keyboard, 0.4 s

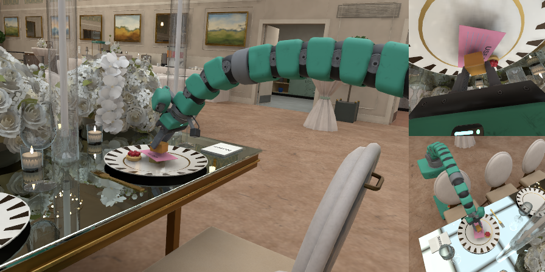R -127 268 1001, -50 82 28, -48 0 -88, 36. Camera 334, 2 23 97, 100 -7 0

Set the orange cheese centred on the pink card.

> f3 s1 x4
